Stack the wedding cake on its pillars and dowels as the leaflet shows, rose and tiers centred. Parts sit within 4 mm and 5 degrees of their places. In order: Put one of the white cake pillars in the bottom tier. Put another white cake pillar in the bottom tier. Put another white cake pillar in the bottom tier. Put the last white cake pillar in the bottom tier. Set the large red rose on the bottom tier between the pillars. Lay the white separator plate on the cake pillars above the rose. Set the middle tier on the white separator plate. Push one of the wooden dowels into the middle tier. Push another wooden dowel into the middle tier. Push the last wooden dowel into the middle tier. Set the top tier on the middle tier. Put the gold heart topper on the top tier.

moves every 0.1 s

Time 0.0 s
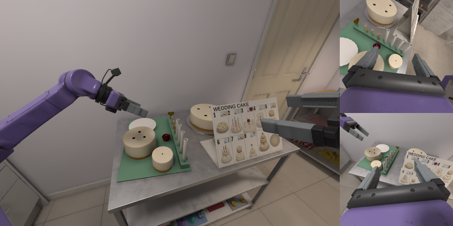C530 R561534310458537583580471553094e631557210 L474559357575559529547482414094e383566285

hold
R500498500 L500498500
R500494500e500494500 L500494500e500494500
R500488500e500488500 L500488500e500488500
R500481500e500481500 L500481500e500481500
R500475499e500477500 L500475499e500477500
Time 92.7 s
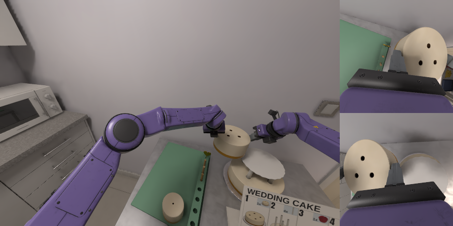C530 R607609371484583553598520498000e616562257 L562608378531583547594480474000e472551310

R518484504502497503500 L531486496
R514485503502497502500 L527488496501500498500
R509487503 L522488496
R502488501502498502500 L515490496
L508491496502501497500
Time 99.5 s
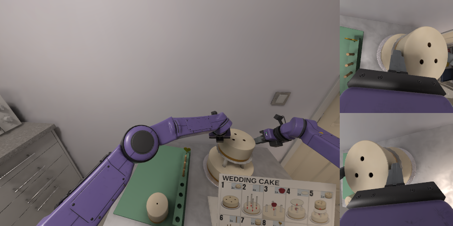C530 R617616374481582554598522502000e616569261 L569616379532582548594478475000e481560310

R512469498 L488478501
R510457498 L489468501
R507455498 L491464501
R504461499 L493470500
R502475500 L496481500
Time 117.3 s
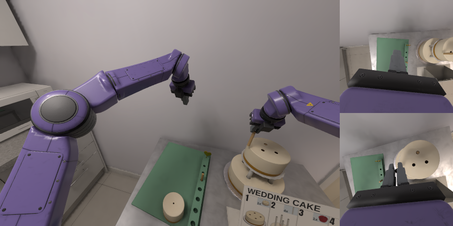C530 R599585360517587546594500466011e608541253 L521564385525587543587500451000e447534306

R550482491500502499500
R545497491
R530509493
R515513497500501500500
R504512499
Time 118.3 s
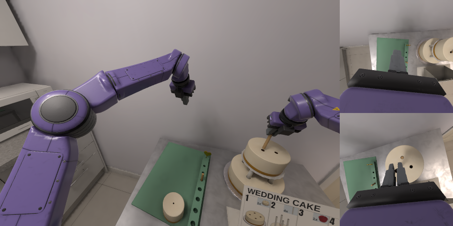C530 R614588357518587546594500465011e614544248 L521564385525587543587500451000e447534306

hold
hold
hold
R500503498501500500500
R500507497
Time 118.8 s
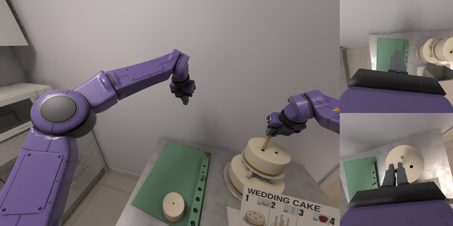C530 R614588357518587547593500464011e614544248 L521564385525587543587500451000e447534306

R500510497
R500510499
R500507500
hold
hold
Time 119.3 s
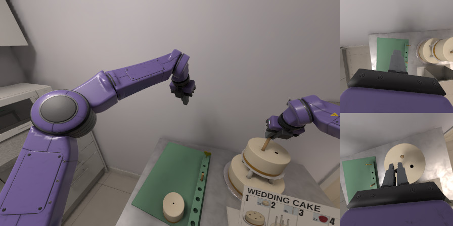C530 R614591356518586547594500465011e616545247 L521564385525587543587500451000e447534306

hold
R500511499
R500523499
R500534500
R500536500
R500534500
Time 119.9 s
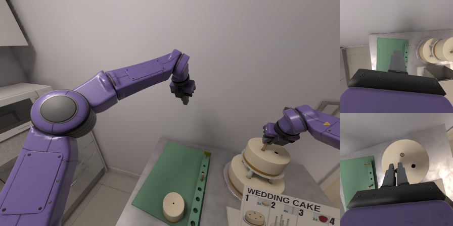C530 R614601356518586547593500465011e617548248 L521564385525587543587500451000e447534306

R500529500
R499518500
R500508500
hold
hold
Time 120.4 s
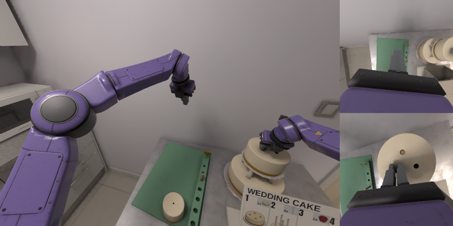C530 R614609357518586547594500465011e618551249 L521564385525587543587500451000e447534306

hold
R499500499500500500519
hold
hold
R500500500
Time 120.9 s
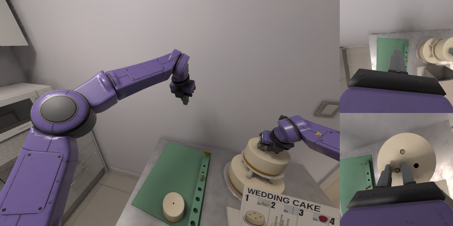C530 R613609356518586547594500465030e618551249 L521564385525587543587500451000e447534306

R500492500
R499478500
R487471502500499500500
R468475504500497500500
R451492504500496500500
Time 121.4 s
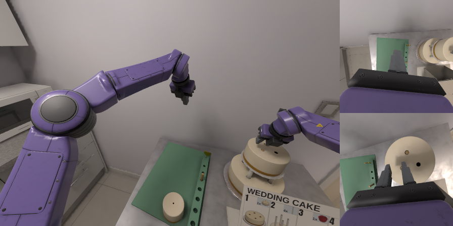C530 R607601357517586547594500466030e616548249 L521564385525587543587500451000e447534306

R441511503500495500500
R439526501500495500500e486496516
R441535499500495500500
R443539497500495500500
R444540496500495500500
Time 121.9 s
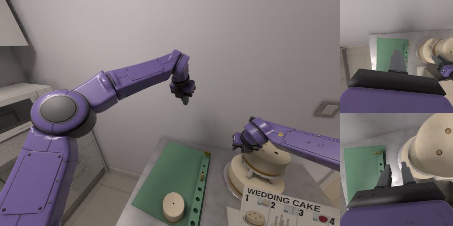C530 R582613357514586548596500473030e610546256 L521564385525587543587500451000e447534306

R445541496500495500500
R446543497500495501500
R448544497500495501500
R451545497500495501500
R454546497500495500500
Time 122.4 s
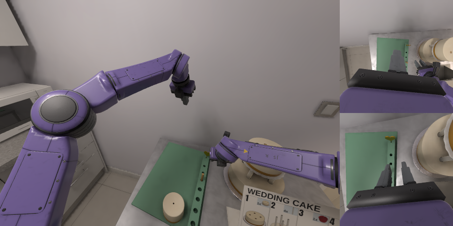C530 R559632356510587549598500480030e602551267 L521564385525587543587500451000e447534306

R457547497500495500500
R465544497500496500500
R478538498
R490526499
R497514500
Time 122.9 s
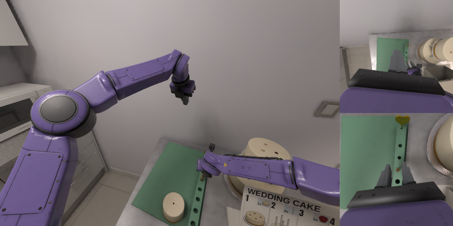C530 R547649355508587549599500484030e594559275 L521564385525587543587500451000e447534306

hold
hold
hold
R500508500
R501516500
R501521500
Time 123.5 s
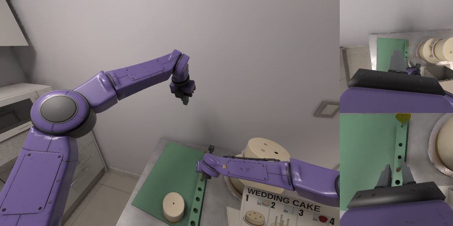C530 R547652355508587549599500484030e594561276 L521564385525587543587500451000e447534306

R501519500
R500512500
hold
hold
hold
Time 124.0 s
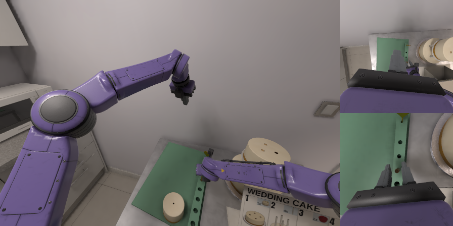C530 R547657355508587549599500484030e593564278 L521564385525587543587500451000e447534306

R500500500500499501470
hold
hold
R500500500500500500500
hold
hold
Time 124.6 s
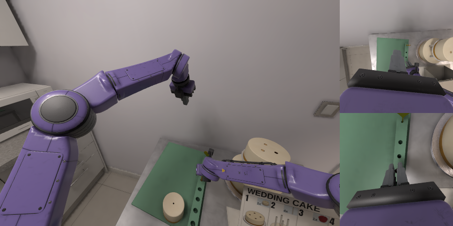C530 R547657355507587549599500485011e594565277 L521564385525587543587500451000e447534306

R500486500
R500471500
R503456500
R507450499500501500500
R517446498500502500500
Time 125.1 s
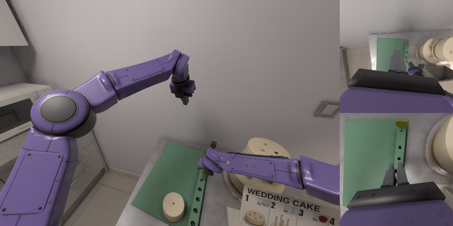C530 R549642355507586550599501485011e596558274 L521564385525587543587500451000e447534306

R528445498500503500500
R536445497500504500500
R539445497499504500500
R540445497499504499500e516477471
R540445498499504499500e513479472
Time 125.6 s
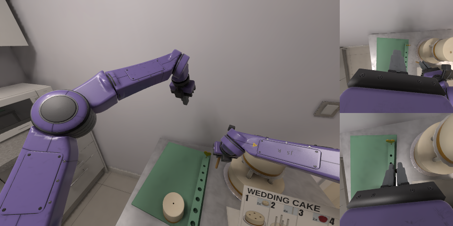C530 R564618354510586549598500480011e604547262 L521564385525587543587500451000e447534306

R541446498500504499500
R543447497500505500500
R546450496500505500500
R549453496500504500500
R552456496500504500500
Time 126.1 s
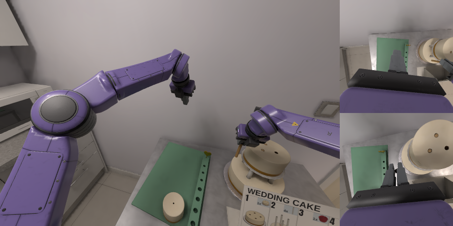C530 R584595353513586549596500474011e610541251 L521564385525587543587500451000e447534306

R554459497500504500500
R557464497499504499500
R559470498499504499500
R562479499500504499500
R562488501500504500500
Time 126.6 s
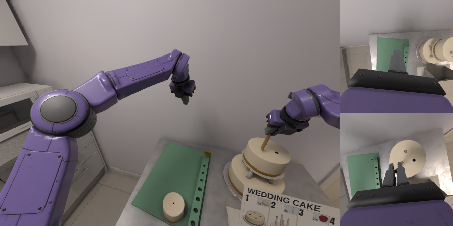C530 R609582352516587547595500468011e615540244 L521564385525587543587500451000e447534306

R560496501500504500500
R553502502500504499500
R536508501
R517512501
R504512500
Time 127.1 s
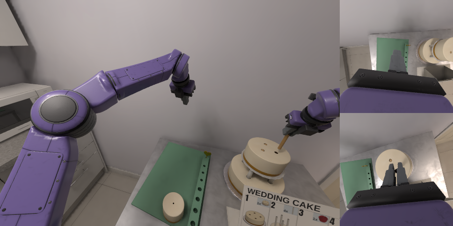C530 R626584352518587546593499464011e617544243 L521564385525587543587500451000e447534306

R500510500
R500508500
R500508500
hold
hold
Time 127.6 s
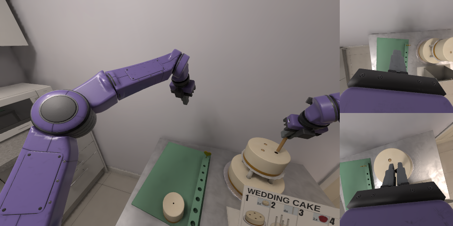C530 R627587352519586547593499464011e618545243 L521564385525587543587500451000e447534306

hold
hold
R500504500500500501500
R500508501
R501511501
R500510501
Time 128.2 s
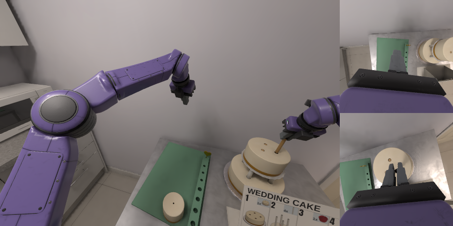C530 R627590353518587547593500464011e619546243 L521564385525587543587500451000e447534306

R500507500
hold
hold
hold
R500511500
R500523500
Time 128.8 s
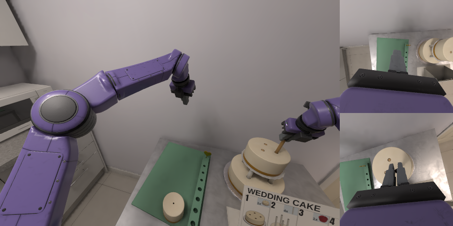C530 R627592353518587547593500464011e620547243 L521564385525587543587500451000e447534306

R500534500
R500536500
R500534500
R499529499
R499518499
